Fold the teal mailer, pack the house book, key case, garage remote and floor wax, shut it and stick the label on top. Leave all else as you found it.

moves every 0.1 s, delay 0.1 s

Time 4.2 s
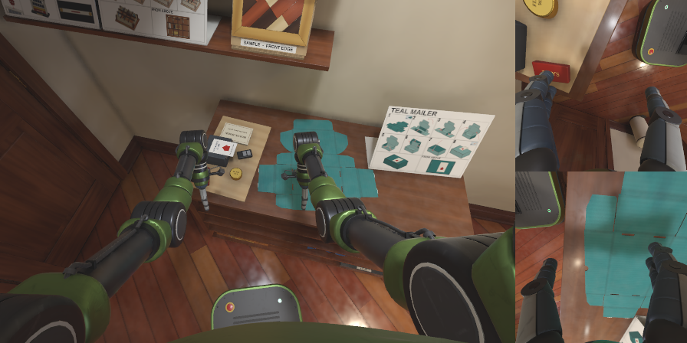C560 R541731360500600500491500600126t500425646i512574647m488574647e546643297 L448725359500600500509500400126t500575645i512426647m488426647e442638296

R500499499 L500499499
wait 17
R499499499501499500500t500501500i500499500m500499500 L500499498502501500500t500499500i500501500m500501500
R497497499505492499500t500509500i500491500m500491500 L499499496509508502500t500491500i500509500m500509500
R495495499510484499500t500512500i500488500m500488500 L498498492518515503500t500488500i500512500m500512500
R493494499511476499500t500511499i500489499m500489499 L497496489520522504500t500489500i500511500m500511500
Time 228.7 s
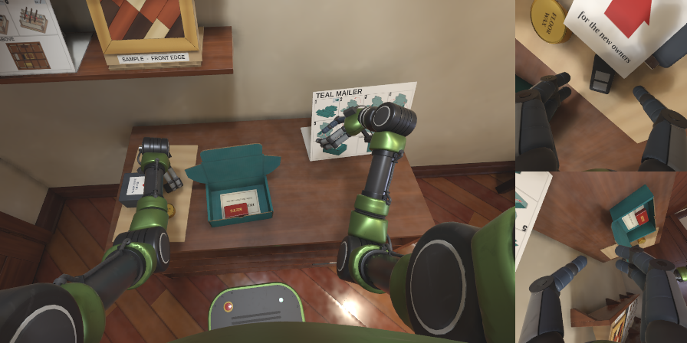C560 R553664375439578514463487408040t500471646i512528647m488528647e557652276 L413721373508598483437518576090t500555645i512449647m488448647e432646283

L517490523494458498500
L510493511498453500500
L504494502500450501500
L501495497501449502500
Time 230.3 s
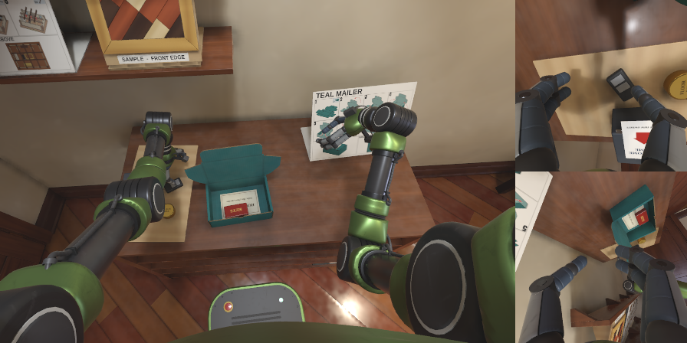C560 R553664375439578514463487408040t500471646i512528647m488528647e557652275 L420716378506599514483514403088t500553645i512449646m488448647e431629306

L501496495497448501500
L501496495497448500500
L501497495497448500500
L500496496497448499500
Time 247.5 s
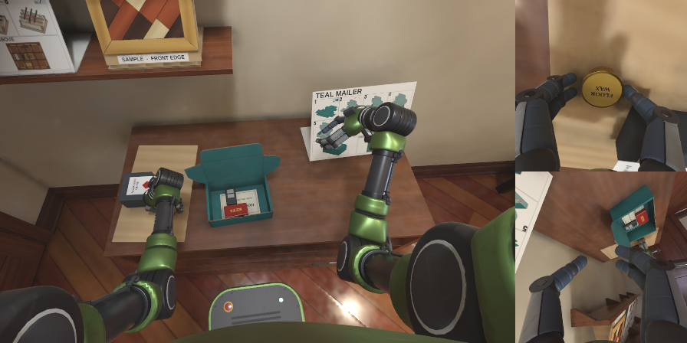C560 R553664375439578514463487408040t500471646i512528647m488528647e557652276 L411733342500600500401500487063t500538646i512458647m488457647e437654261

Lt500484497i500514499m500514499
Lt500477494i500520497m500520497
Lt500481495i500519497m500519497
Lt500482495i500522496m500519497
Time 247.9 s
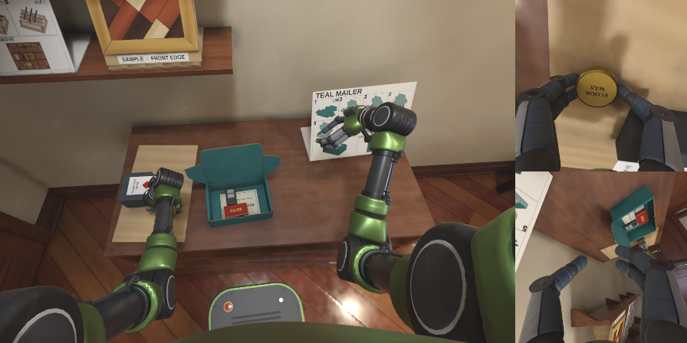C560 R553664375439578514463487408040t500471646i512528647m488528647e557652276 L411733342500600500401500487050t500529644i512461646m488463646e437654261

Lt500482495
L498495498m500518497
L498485498
L499473499
L500463499
L501466499
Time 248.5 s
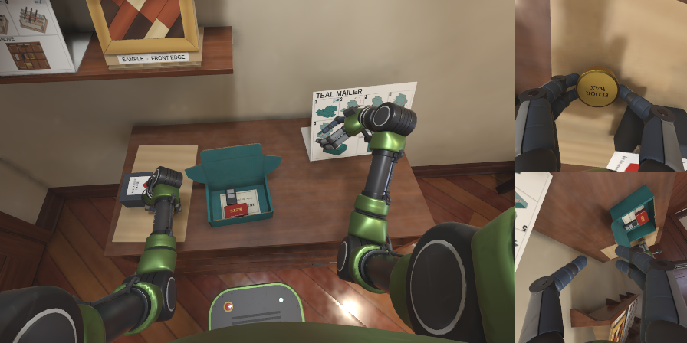C560 R553664375439578514463487408040t500471646i512528647m488528647e557652275 L410729341500600500401500487049t500530644i512463646m488464646e437654260

L500477499
L500490499
hold
hold
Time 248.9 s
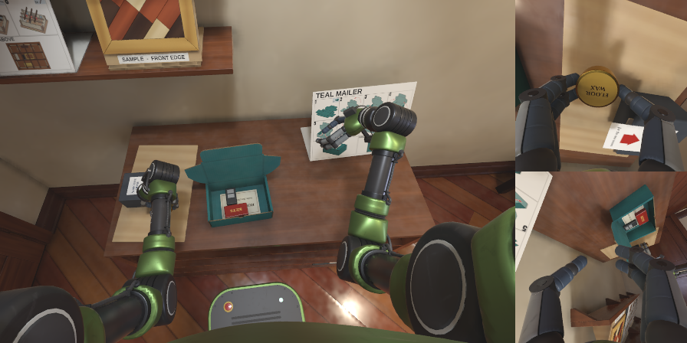C560 R553664375439578514463487408040t500471646i512528647m488528647e557652276 L410721342500600500401500487049t500530644i512463646m488464646e437654259

hold
hold
L520492503500513500500
L540486507500526499500
L557482510499535499500
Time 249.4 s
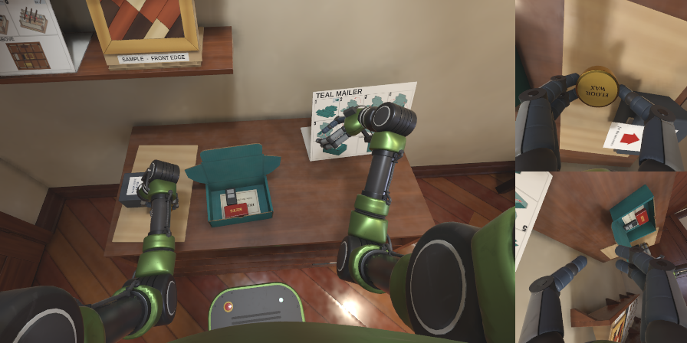C560 R553664375439578514463487408040t500471646i512528647m488528647e557652275 L411720342500600500401500489049t500530644i512463646m488464646e438654258

L563482509499535499500
L566484508499529500500
L568487506500522500500
L569491505500513500500
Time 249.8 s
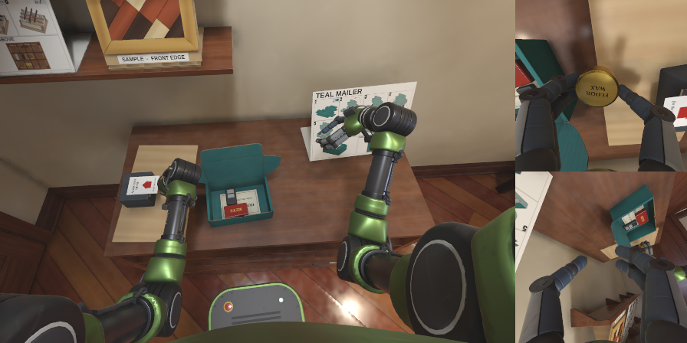C560 R553664375439578514463487408040t500471646i512528647m488528647e557652276 L431714345500600499404500527049t500530644i512463646m488464646e440655255

L571494503500507500500
L572495502
L572496502500502500500
L571495504501502500500
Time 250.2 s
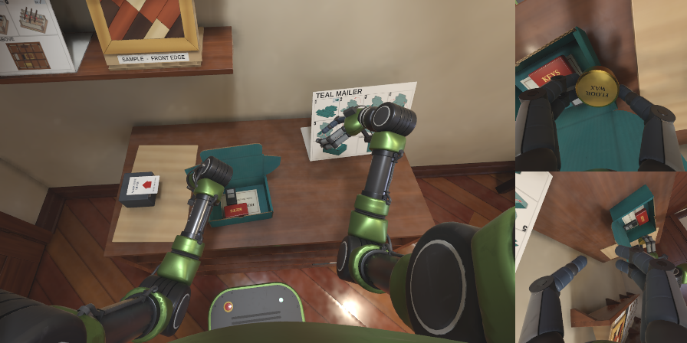C560 R553664375439578514463487408040t500471646i512528647m488528647e557652276 L454712346498600499408499539049t500530644i512463646m488464646e445654257

L569494506501504500500
L564494512501509499500
L556496517500513499500
L544503520500516498500
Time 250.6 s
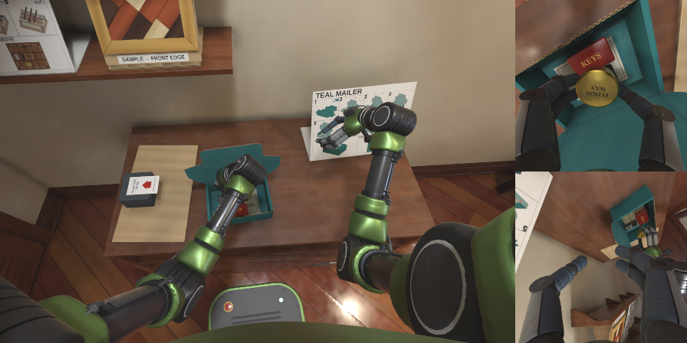C560 R553664375439578514463487408040t500471646i512528647m488528647e557652275 L480710348498600500411498545049t500530644i512463646m488464646e454651266

L531513519500516498500
L518526514500512498500
L509536508
L502540503501503499500
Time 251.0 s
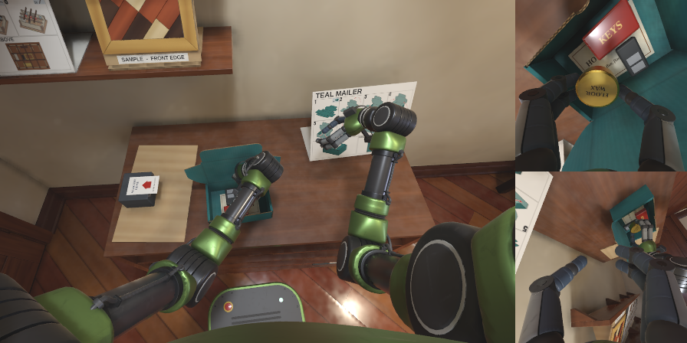C560 R553664375439578514463487408040t500471646i512528647m488528647e556652275 L490714354499600500418499558049t500530644i512463646m488464646e458649271

L500538500
L499532499
L499524499
L499515499
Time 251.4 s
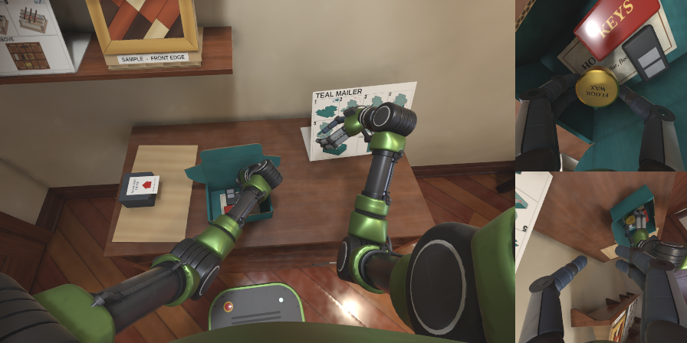C560 R553664375439578514463487408040t500471646i512528647m488528647e557652275 L491727354499600500420500560049t500530644i512463646m488464646e460647274

hold
hold
hold
hold
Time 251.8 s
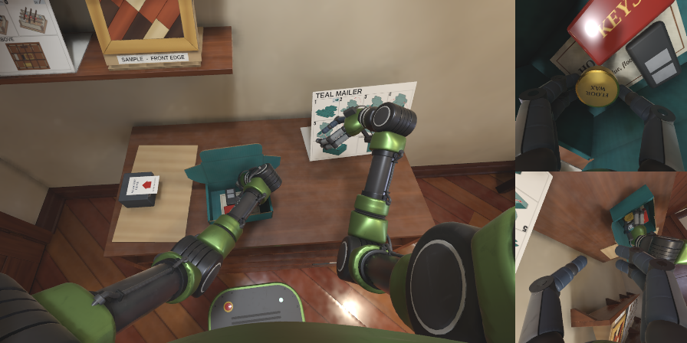C560 R553664375439578514463487408040t500471646i512528647m488528647e557652275 L491731355500600500420500560049t500530644i512463646m488464646e461647275

hold
Lt500486497i500515498m500513498
Lt500495499i500505499m500504499
Lt500501500i500499500m500499500
Lt500502500i500498500m500498500
Lt500503500i500497500m500497500
Lt500503500i500496500m500496500
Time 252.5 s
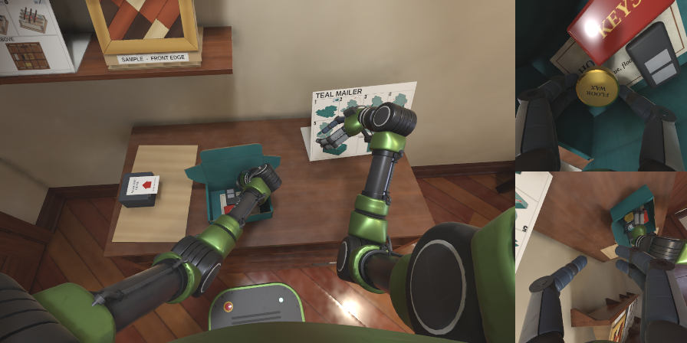C560 R553664375439578514463487408040t500471646i512528647m488528647e557652275 L491731354500600500420500560053t500532645i512461646m488463646e461647275

Lt500512500i500492500m500492500
Lt500510501i500495500m500495500
Lt500508501i500499500
hold
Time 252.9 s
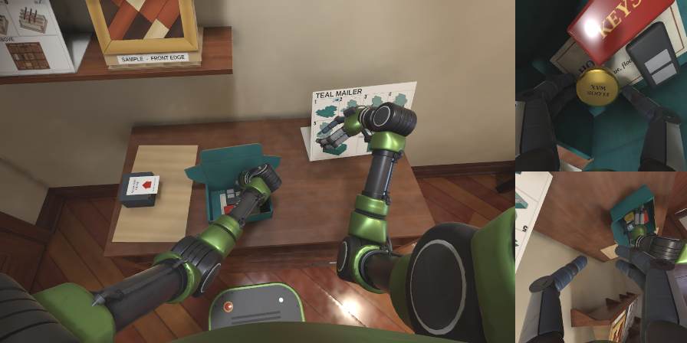C560 R553664375439578514463487408040t500471646i512528647m488528647e557652275 L491731354500600500420500560069t500541645i512455646m488457646e461647275

L500497499
L500484499i500501500
L499468499
L498453498501500499500
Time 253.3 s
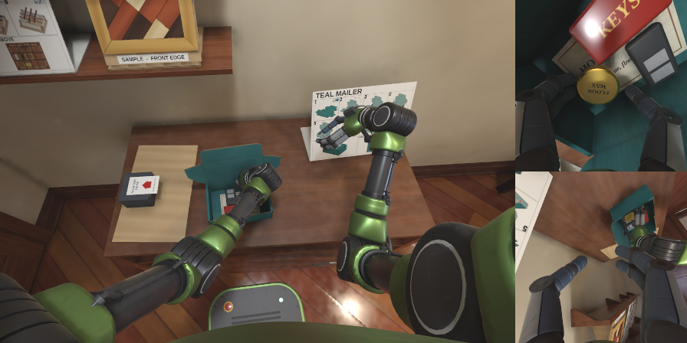C560 R553664375439578514463487408040t500471646i512528647m488528647e557652275 L491729354500600500420500560071t500544646i512456646m488456646e461647274

L495444496502499499500
L488444490506497497500
R497501498 L479446486510496495500
R485511497502497499500 L465454481515495493500
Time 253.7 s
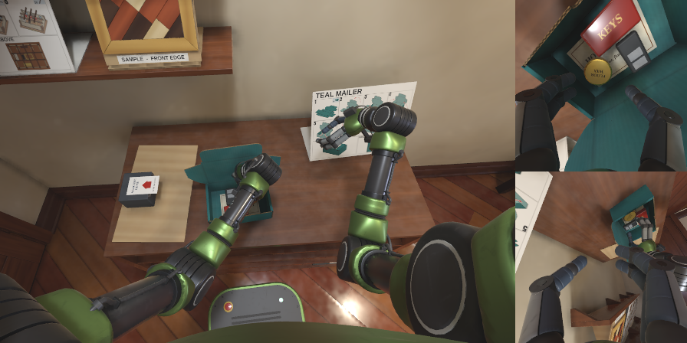C560 R553664375439578514463487408040t500471646i512528647m488528647e556652275 L488709353503600506419499558071t500544646i512456646m488456646e455651266

R472523495504493499500 L453460480517495491500
R461532493505491498500 L443465483517496490500
R457535492505490498500 L438466489516498490500
R457536492506490498500 L435467494514499491500
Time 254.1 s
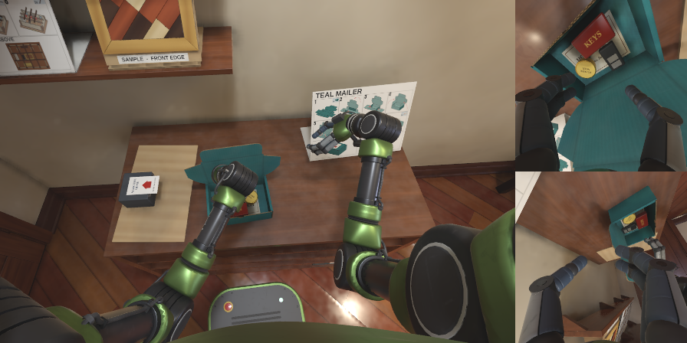C560 R544671374439578512470491405040t500471646i512528647m488528647e554653272 L474698349512597522416498554071t500544646i512456646m488456646e445655252

R459535493506490499500 L434468497513501492500
R461535493506491499500 L436470501512504492500
R464531494505492500500 L439473504512509492500
R475522495504494500500 L444478509511518491500
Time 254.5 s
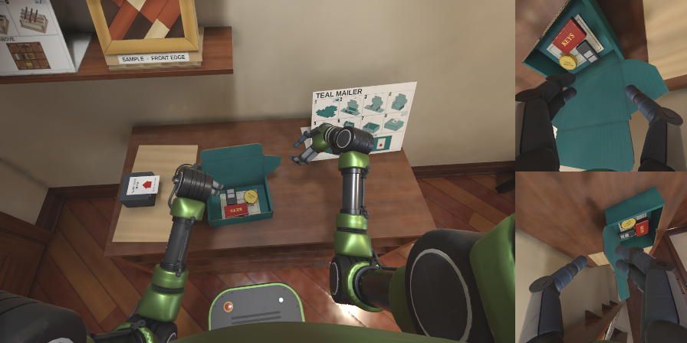C560 R531683373439579510481498402040t500471646i512528647m488528647e551655266 L454688349523591535417499556071t500544646i512456646m488456646e439656238

R486511497502497500500 L448483514510527490500
L453488520510535490500
L457491524510539490500
L469494520508531492500
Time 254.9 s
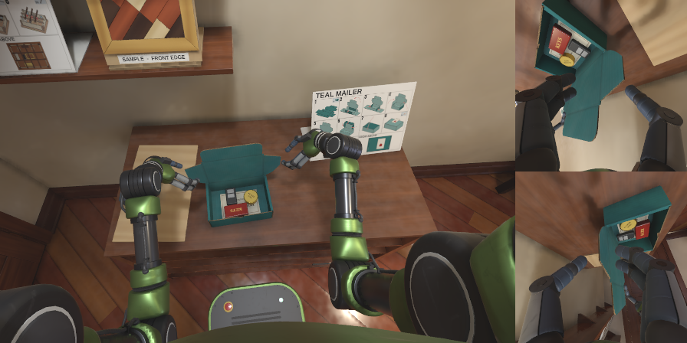C560 R526687372439579510484500401040t500471646i512528647m488528647e550655264 L436682356548582531443502582071t500544646i512456646m488456646e439656242

L482495512505519496500
L494497503
L500498498501502500500
hold
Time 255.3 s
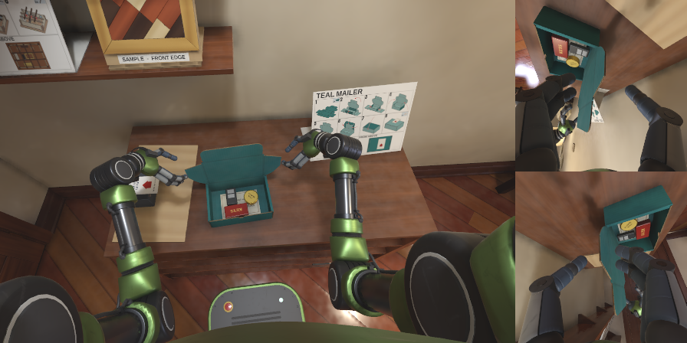C560 R526687372439579510484500401040t500471646i512528647m488528647e551655263 L432681358555579526457500590071t500544646i512456646m488456646e437655248

hold
R494508500499500500500t500502500i500498500m500498500 L506507503t500493500i500507500m500507500
R488515501499501500500t500507498i500495499m500494499 L511516506499500499500t500488500i500512500m500512500
R483521501498501500500t500503500i500497500m500497500 L515521508498501499500t500488500i500512500m500512500
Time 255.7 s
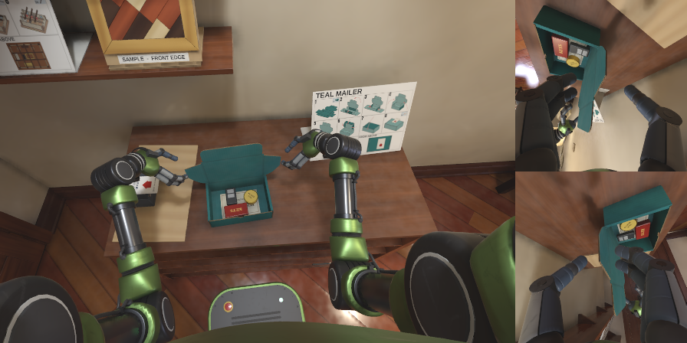C560 R525688372439579509484500401039t500472646i512527647m488527647e550655264 L433682359555579526457500590065t500541646i512459646m488459646e437655248

R483521501t500506499i500495499m500495499 L516522507t500488500i500512500m500512500
R484521501t500515496i500488497m500488497 L515520506
R486518501t500503499i500497499m500497499 L513518505t500494498i500505499m500504499
R490512500t500496501i500502501m500502501 L509512503t500497500i500503500m500502500
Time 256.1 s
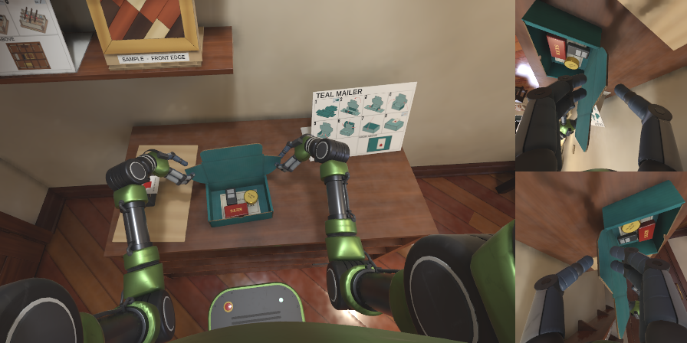C560 R519697373439579509483498401017t500484643i512518645m488518645e549655264 L438690362556579524458502591037t500527645i512473646m488473646e437655249

Rt500492503 Lt500496499i500503500m500502500
L502502500t500489497i500508498m500508498
R500500499 Lt500499500i500501500m500501500
Lt500493499i500506499m500506499
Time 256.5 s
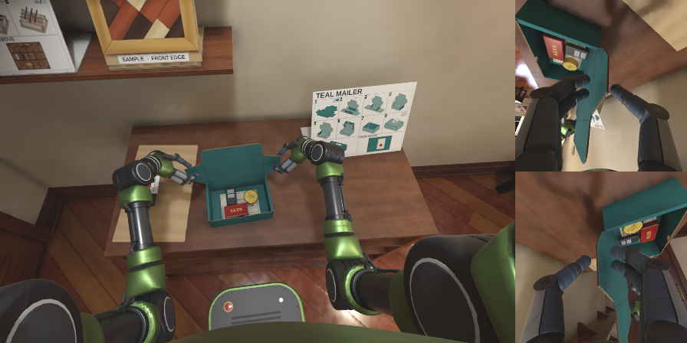C560 R518698373439579509483498401029t500476646i512522646m488522646e549655264 L439692362556579525458502591025t500520643i512478645m488477645e437655249

Lt500505502i500499501m500500501
Rt500505500i500496500m500495500 Lt500498501i500503501m500503501
L500499499t500498501i500503501m500502501
Rt500505500i500496500 Lm500504501
Rt500505500i500496500m500495500 Lt500496500i500505500m500504500
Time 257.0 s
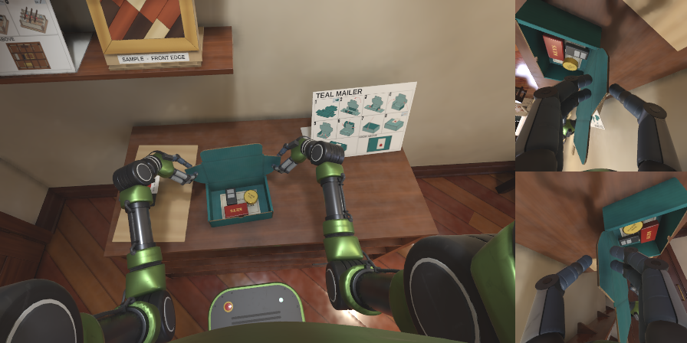C560 R518698373439579509483498401023t500479646i512520646m488519646e549655264 L440692362556579525458502591023t500519645i512480647m488479646e437655249

Rt500505500i500496500m500495500 Lt500496500i500505500m500505500
Rt500505500i500496500 Lt500496500i500505500m500505500
Rt500505500i500496500m500495500 Lt500496500i500505500m500505500
Rt500505500i500496500m500495500 Lt500496500i500505500m500505500
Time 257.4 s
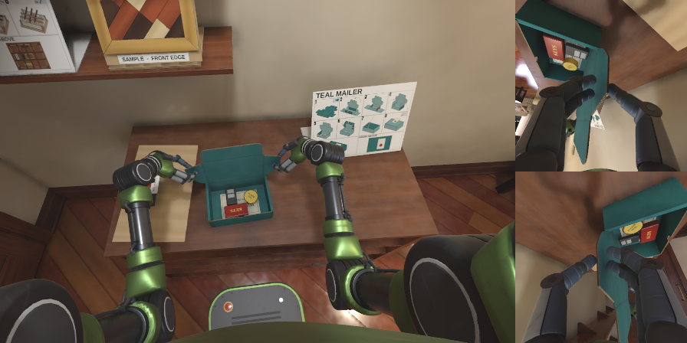C560 R518698373439579509483498401013t500485646i512516646m488514646e549655264 L439692362556579525458502591013t500515645i512485647m488484647e437655249

Rt500505500i500496500m500495500 Lt500496500i500505500m500505500
Rt500506500i500495500m500499500 Lt500496500i500505500m500505500
Rt500501500 Lt500501500i500505500m500505500
Ri500495500 Lt500499500i500503500m500502499
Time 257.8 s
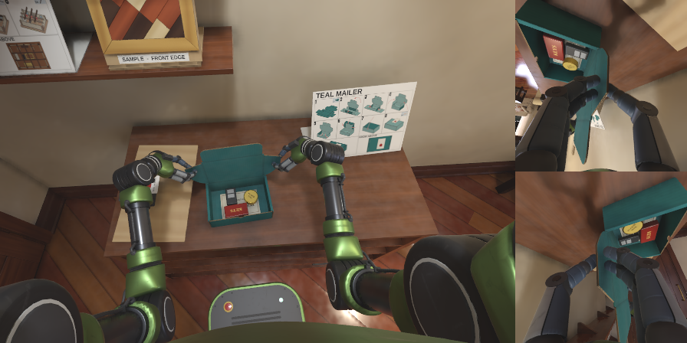C560 R518698373439579509483498401004t500490646i512511646m488511647e549655264 L439692362556579525458502591004t500511645i512491647m488489647e437655249

Rt500499499i500495500 Lt500490495i500506496m500508496
Rt500503499i500501500m500498499 Lt500480490i500512493m500514493
Rt500512495i500495497m500492497 Lt500476486i500516491m500519490
Rt500520490i500488494m500485494 Lt500478488
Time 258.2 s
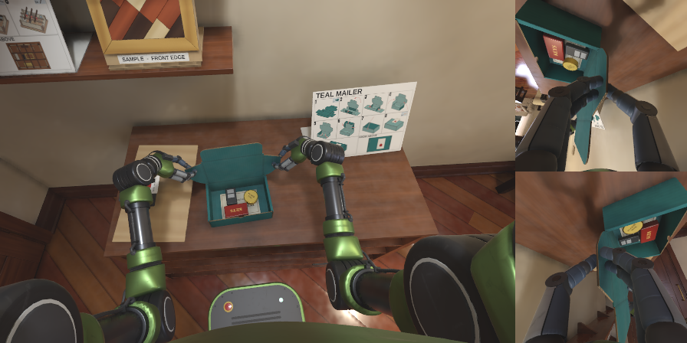C560 R518698373439579509483498401002t500490646i512507647m488512647e549655264 L440692362556579524458502591000t500509644i512495645m488491646e437655249

Rt500524485i500482490m500479490 Lt500479488m500519491
Rt500522487
R501499495501505500500 L501499496501496500500
R501499489503512500500i500483491 L502499491503490501500
